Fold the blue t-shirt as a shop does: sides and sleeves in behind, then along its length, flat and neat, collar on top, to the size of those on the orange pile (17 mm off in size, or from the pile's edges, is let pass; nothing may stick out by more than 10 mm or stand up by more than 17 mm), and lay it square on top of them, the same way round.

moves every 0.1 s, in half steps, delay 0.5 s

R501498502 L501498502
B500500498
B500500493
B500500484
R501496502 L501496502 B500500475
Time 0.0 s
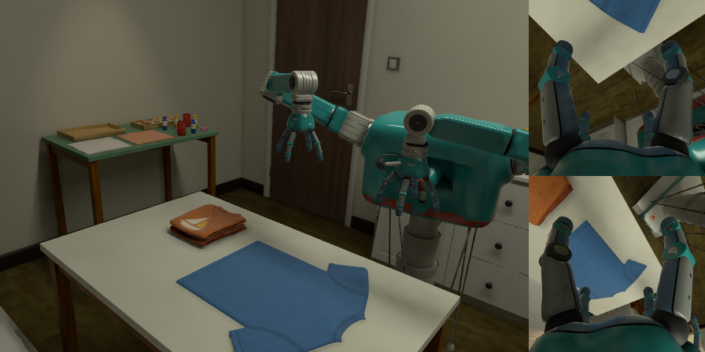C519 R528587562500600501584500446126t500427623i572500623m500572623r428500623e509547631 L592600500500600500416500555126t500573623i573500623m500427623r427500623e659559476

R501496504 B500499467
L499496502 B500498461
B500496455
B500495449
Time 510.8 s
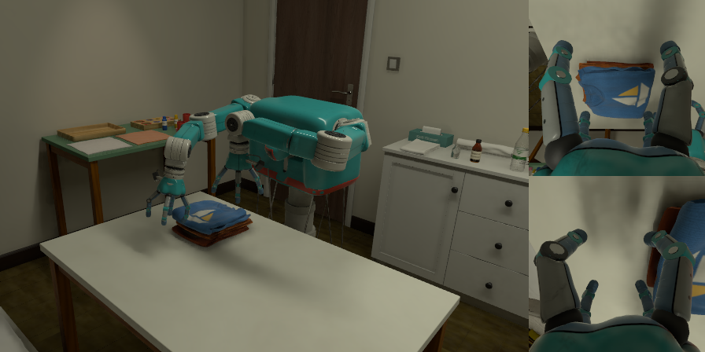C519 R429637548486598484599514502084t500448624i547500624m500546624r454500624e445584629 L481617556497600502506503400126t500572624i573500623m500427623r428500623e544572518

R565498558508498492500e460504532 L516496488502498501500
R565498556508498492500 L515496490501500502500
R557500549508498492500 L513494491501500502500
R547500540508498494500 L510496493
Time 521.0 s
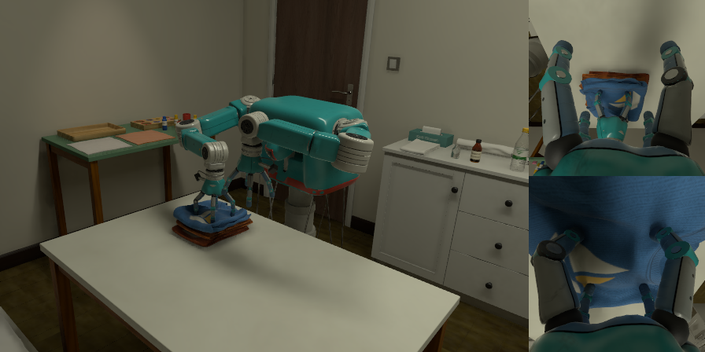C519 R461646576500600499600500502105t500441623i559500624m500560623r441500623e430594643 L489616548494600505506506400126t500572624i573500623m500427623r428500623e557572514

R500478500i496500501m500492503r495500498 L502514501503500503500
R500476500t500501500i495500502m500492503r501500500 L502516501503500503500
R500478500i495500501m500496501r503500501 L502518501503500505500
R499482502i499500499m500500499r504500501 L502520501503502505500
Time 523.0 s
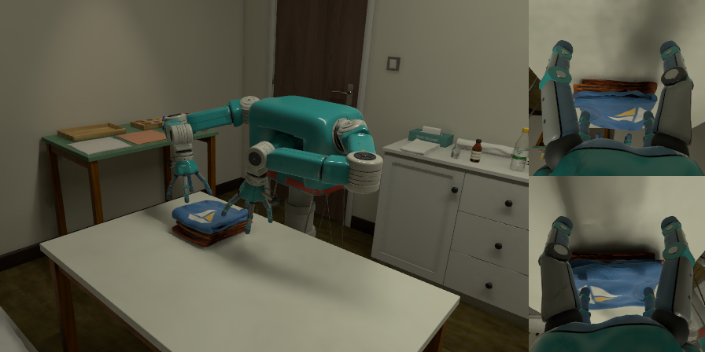C519 R435638598514598488599487506126t500427623i573500623m500573623r427500623e412595674 L489636548483597516504517402126t500572624i573500623m500427623r428500623e565585512

R491534510493500494500 L501526502505500505500
R493532509493500494500 L502524501505500505500
R496528505495500495500 L499520502503500505500
R501522502497500495500 L499516504501500502500
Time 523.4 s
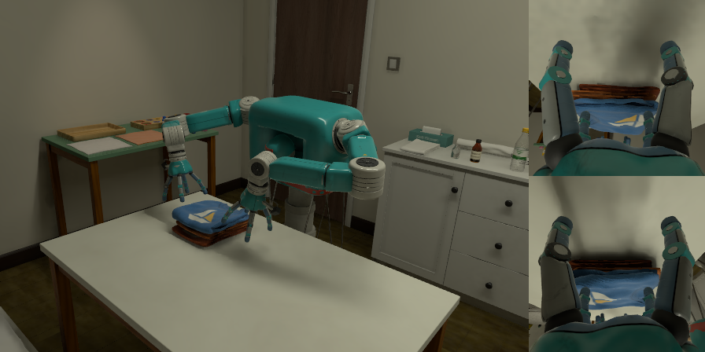C519 R431641602520597484598481508126t500427623i573500623m500573623r427500623e411597682 L488642548479596519504520402126t500572624i573500623m500427623r428500623e567589512

R504518499 L496514505
R508514494 L494510507
R510510493 L494508507
R510504494 L494504507
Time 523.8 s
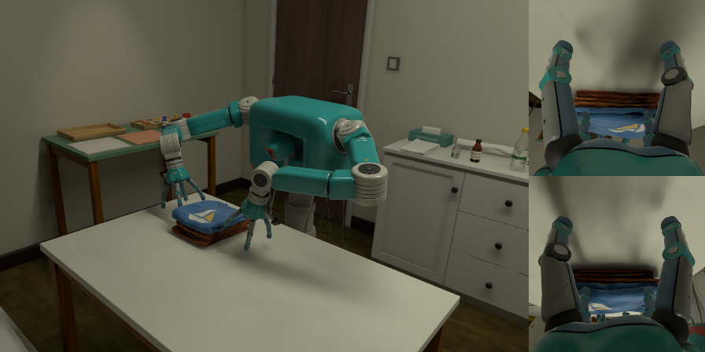C519 R429648603525595479597477509126t500427623i573500623m500573623r427500623e411602687 L488648548475594522503524403126t500572624i573500623m500427623r428500623e570593512

R507500496 L496498507
R507498496 L496496505
R507496496 L496496505
R508496494 L496496505
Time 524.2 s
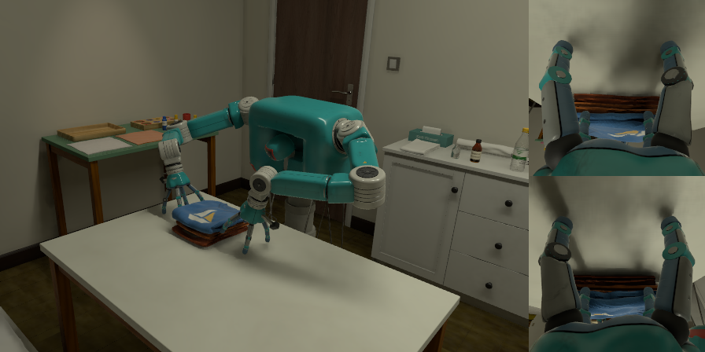C519 R430653602526594478596475509126t500427623i573500623m500573623r427500623e412605687 L487652549475594523503524403126t500572624i573500623m500427623r428500623e569595513

R508496494 L496498505
R507498496 L499498504
R507498496 L499498504
R507496496 L496496505
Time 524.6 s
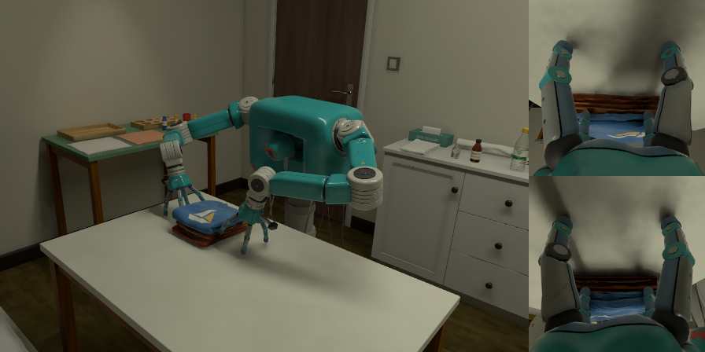C519 R432654601526594478596475509126t500427623i573500623m500573623r427500623e412606686 L486652550475594523503524403126t500572624i573500623m500427623r428500623e568596513

R507498496 L496496505
R507498496 L496498505
R508498494 L496498505
R508498494 L497498503
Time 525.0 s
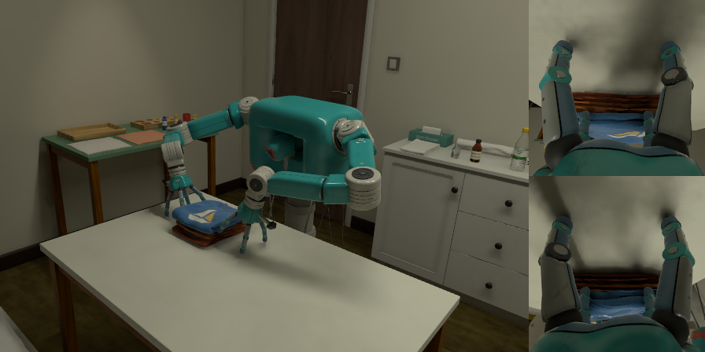C519 R433653600526594478596475509126t500427623i573500623m500573623r427500623e413606685 L485652551475594523503524403126t500572624i573500623m500427623r428500623e567596513

R510498494 L497498503
R509498496 L496498505
R507498496 L496496505
hold
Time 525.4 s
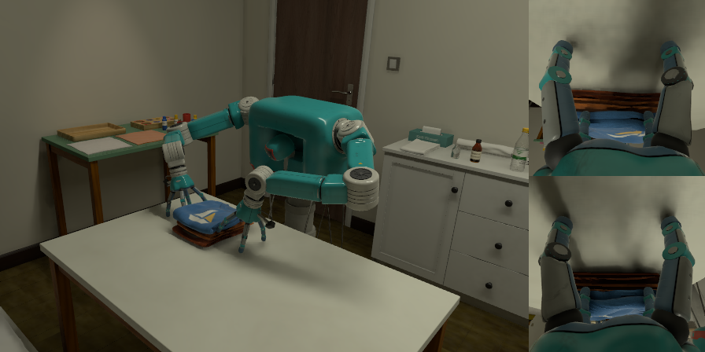C519 R435653599526594478596475509126t500427623i573500623m500573623r427500623e413606683 L484652552475594523503524403126t500572624i573500623m500427623r428500623e565597514

hold
hold
R502498501
hold
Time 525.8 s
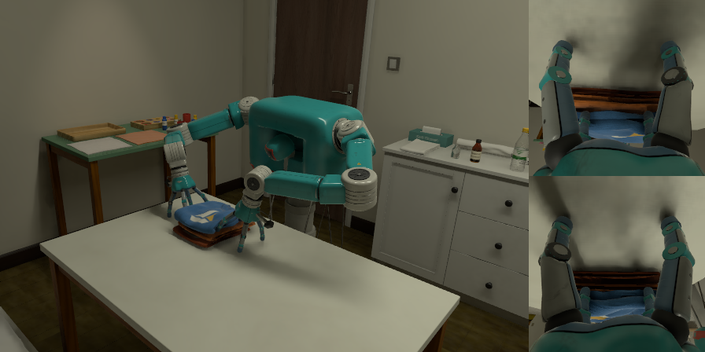C519 R436653598526594478596475509126t500427623i573500623m500573623r427500623e413607682 L483652553475594523503524403126t500572624i573500623m500427623r428500623e564597514

R502496501 L502498501
R500492500 Lr499500500
R498490499499500502500 L502496499
R498488499 L505494497
R498488501 L505494497499500502500
R495486505498502499500 L507494496
R492486506 L508492494
R487486511499500502500 L510490493
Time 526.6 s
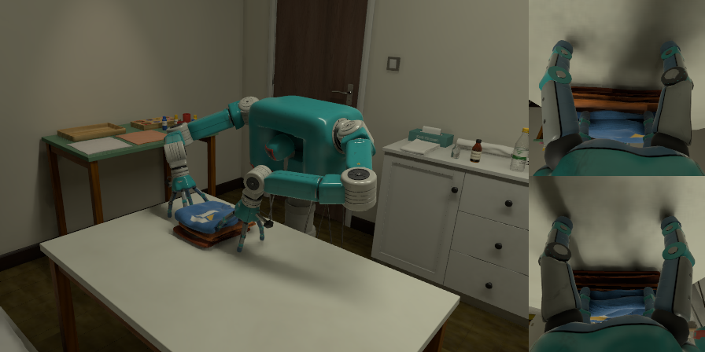C519 R436653597526594478596475509126t500427623i573500623m500573623r427500623e413606682 L483652553475594523503524403126t500572624i573500623m500427623r427500623e564597514

R481486516501500502500 L515488490499500498500r501500500
R480488519 L517486490
R484488519501500502500 L513484491
R490482512503500503500 L508482494497500497500
